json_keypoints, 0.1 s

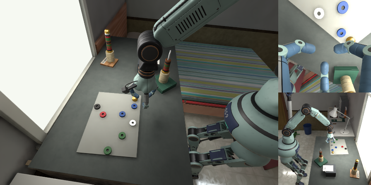R 490 98 129, 0 -1 -100, 34 -94 0, 41, tips 0 -29 133, 25 14 133, -25 14 132. Base. Camera 445 460 573, 12 -66 -74, -97 -24 5
{"arm": {"points": [490.5, 98.9, 248.9, 480.0, 126.8, 128.7, 500.4, 69.7, 129.0], "thumb": [0.0, -28.6, 132.8], "index": [24.5, 13.9, 132.5], "middle": [-24.5, 14.0, 132.4]}, "base": [0.0, 0.0, 0.000]}

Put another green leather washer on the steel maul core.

{"arm": {"points": [510.0, 139.3, 227.0, 500.0, 168.2, 107.0, 520.7, 110.6, 107.0], "thumb": [0.0, -28.5, 132.8], "index": [25.2, 14.1, 132.2], "middle": [-24.6, 14.0, 132.5]}, "base": [-0.2, -0.2, 0.000]}
